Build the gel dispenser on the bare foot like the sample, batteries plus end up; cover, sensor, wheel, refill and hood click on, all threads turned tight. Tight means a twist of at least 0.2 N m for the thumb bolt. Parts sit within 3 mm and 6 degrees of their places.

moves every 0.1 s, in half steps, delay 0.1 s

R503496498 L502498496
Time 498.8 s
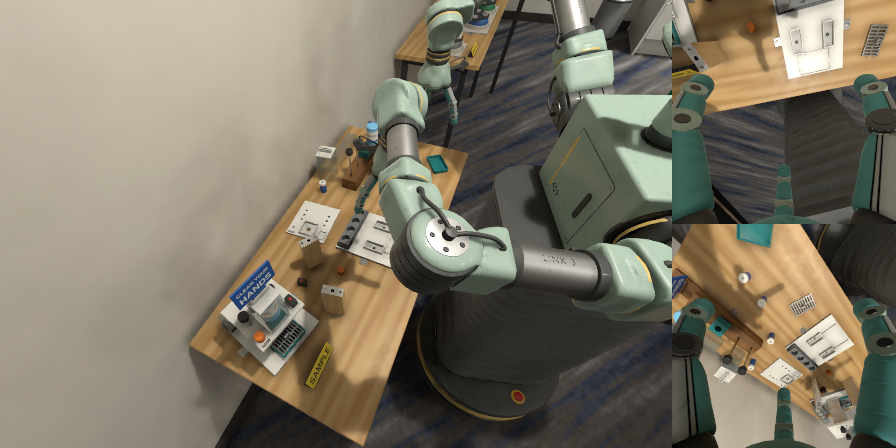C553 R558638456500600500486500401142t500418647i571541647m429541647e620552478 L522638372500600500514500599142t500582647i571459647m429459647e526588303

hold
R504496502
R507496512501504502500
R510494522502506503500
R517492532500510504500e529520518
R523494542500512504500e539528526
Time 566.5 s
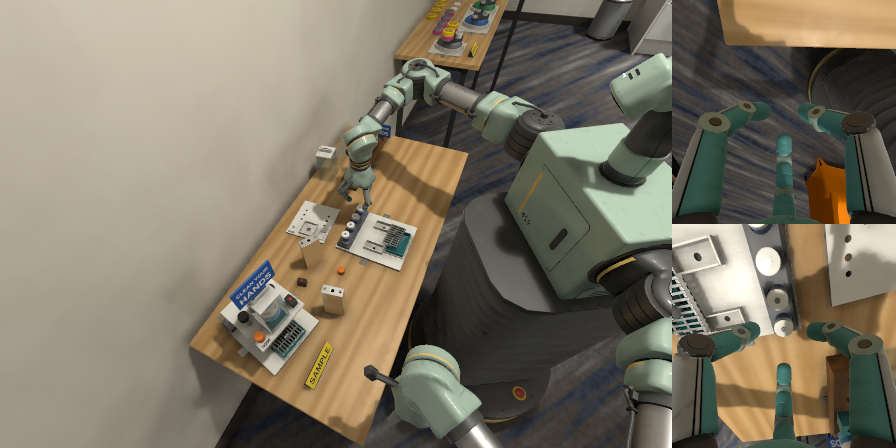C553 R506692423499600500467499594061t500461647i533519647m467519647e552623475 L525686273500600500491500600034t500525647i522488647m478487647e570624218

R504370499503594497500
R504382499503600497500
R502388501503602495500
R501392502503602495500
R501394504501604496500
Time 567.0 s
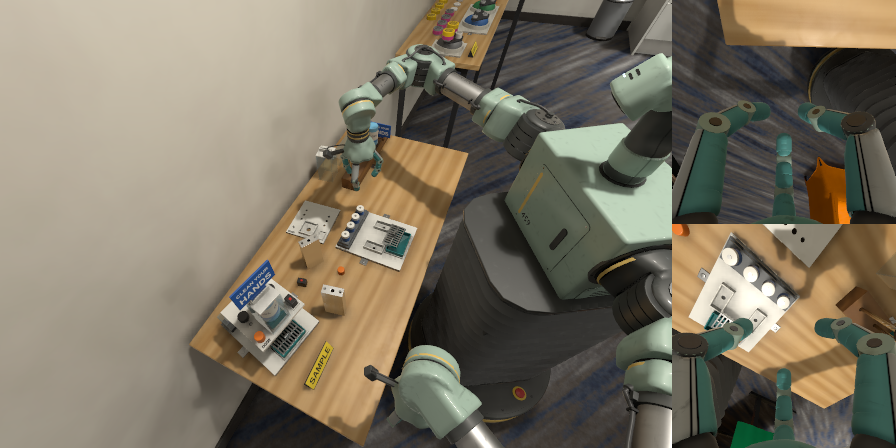C553 R506667423503600502533498594072t500456647i538522646m462522647e552613474 L525686273500600500491500600034t500525647i522488647m478487647e570624218

R502394506501604496500
R503394510498604494500
R500394513498604494500
R499398523498604494500
R496406535498604494500
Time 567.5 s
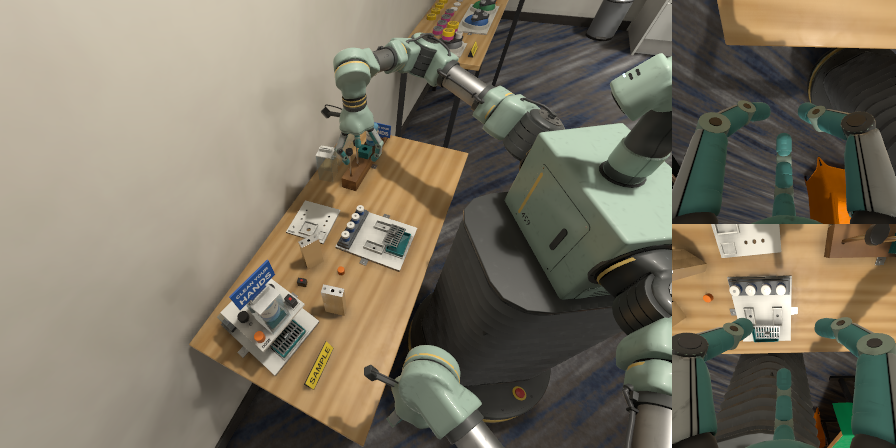C553 R506646425506600498587496548072t500456647i538522646m462522647e552604473 L525686273500600500491500600034t500525647i522488647m478487647e570624218

R494430556499604496500
R489458574497604497500
R487496588497602497500
R486524592495602497500
R488542590495602497500
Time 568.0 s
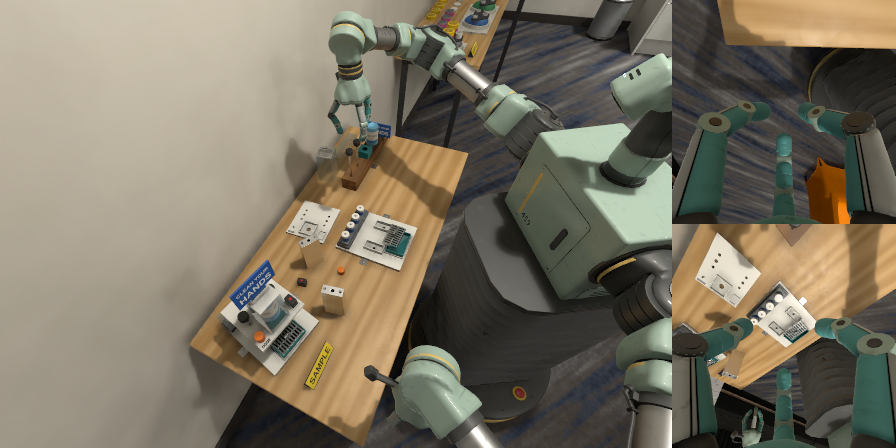C553 R503636438505599491597493477072t500456647i538522646m462522647e557601475 L525686273500600500491500600034t500525647i522488647m478487647e570624218

R488548590496604499500
R489550587496604499500
R490552589496604501500
R489552587496604501500
R487552588496604501500
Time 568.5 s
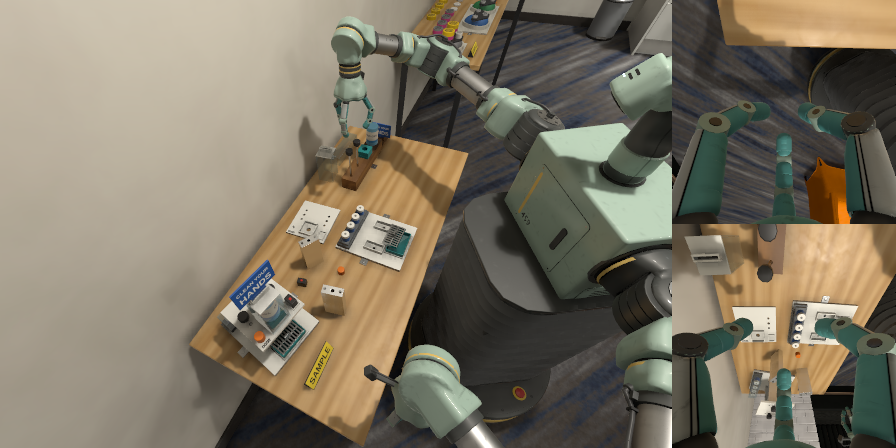C553 R500646456497599486557490419072t500456647i538522646m462522647e565611482 L525686273500600500491500600034t500525647i522488647m478487647e570624218

R487552588496604501500
R489552587497604503500
R489550587497604505500
R488550585497604505500
R488550585497604505500
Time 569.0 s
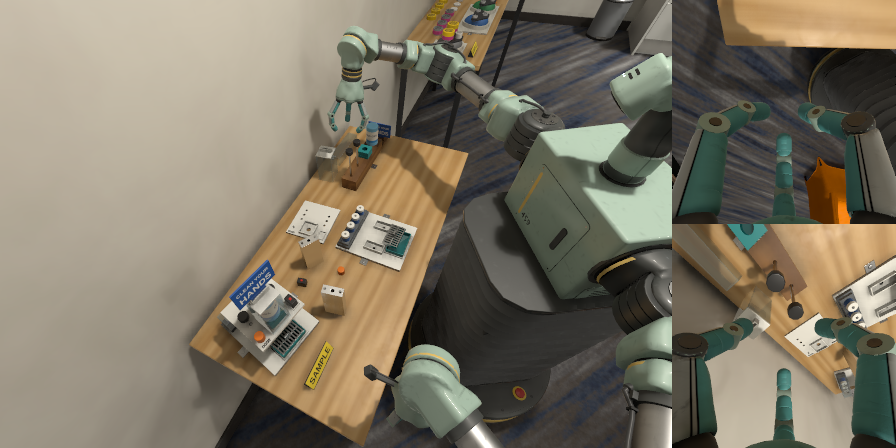C553 R497657474486598489489488401072t500456647i538522646m462522647e572619487 L525686273500600500491500600034t500525647i522488647m478487647e570624218

R488550585497606505500
R488550583499606504500
R486550584500604506500
R486550584502604506500
R486552584502604506500e486512496
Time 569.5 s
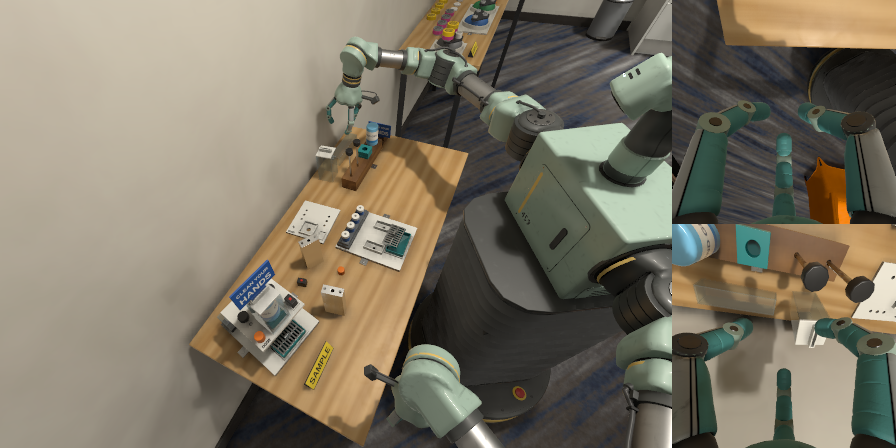C553 R494668492480598501426485435072t500456647i538522646m462522647e575623488 L525686273500600500491500600034t500525647i522488647m478487647e570624218

R487552581502604506500
R487556581504604505500
R488566577504604505500
R488582571503600503500
R491606553503590503500
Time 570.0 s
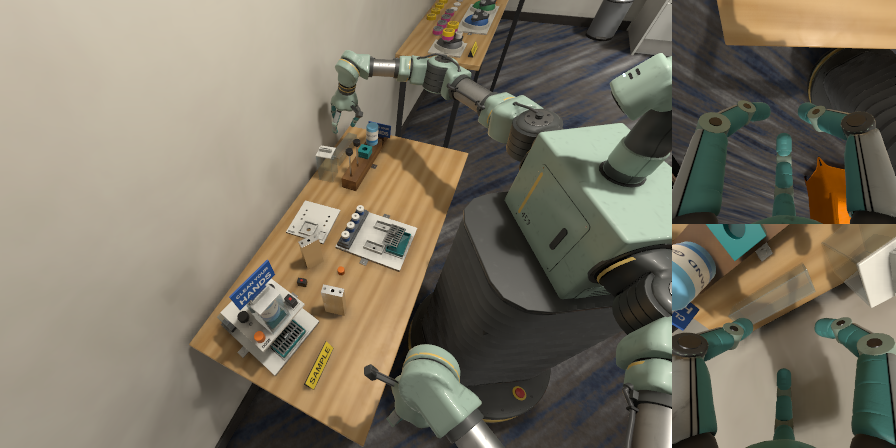C553 R491681509483597517401483501072t500456647i538522646m462522647e571627487 L525686273500600500491500600034t500525647i522488647m478487647e570624218

R494622533505578503500
R499614517504556501500
R500588506502536501500
R502552501
hold
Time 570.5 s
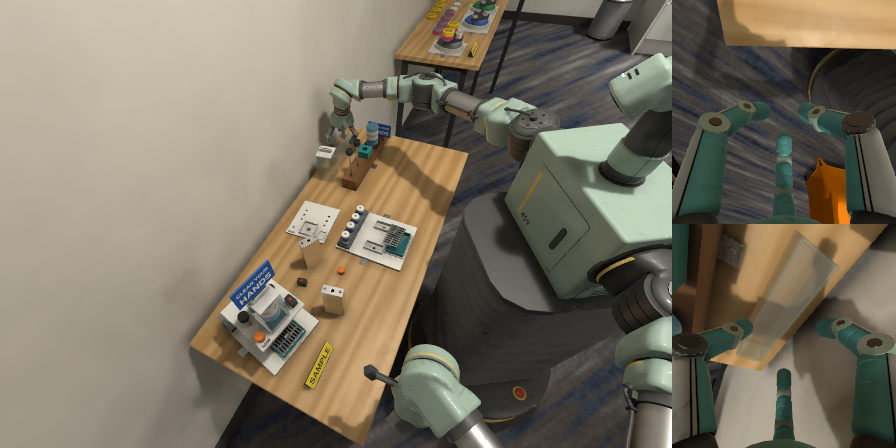C553 R490703516492597524411482543072t500456647i538522646m462522647e562636481 L525686273500600500491500600034t500525647i522488647m478487647e570624218

hold
R503498497
hold
hold
R502512499
R504526499502500499500
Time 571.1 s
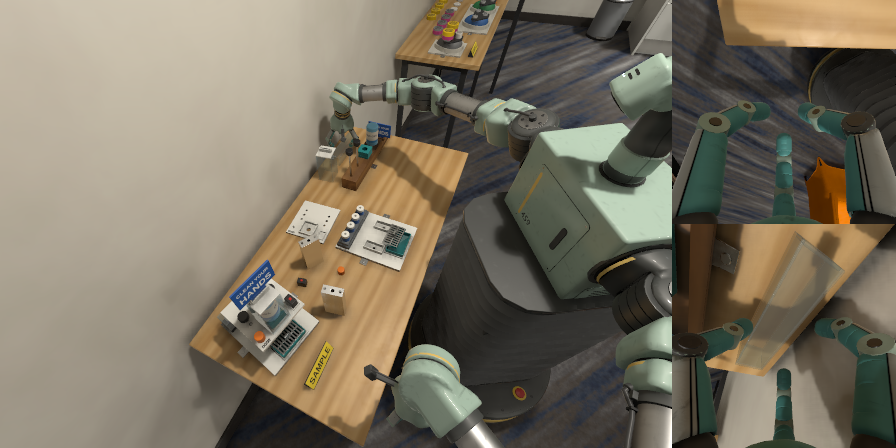C553 R490705516492597524412482544072t500456647i538522646m462522647e562638480 L525686273500600500491500600034t500525647i522488647m478487647e570624218

R503538497e490530486
R503538497t500504500i497498500m504498500e491532486
R503528497t500512500i490494500m511494500
Rt500512500i490494500
Rt500501500i499499500m501499500
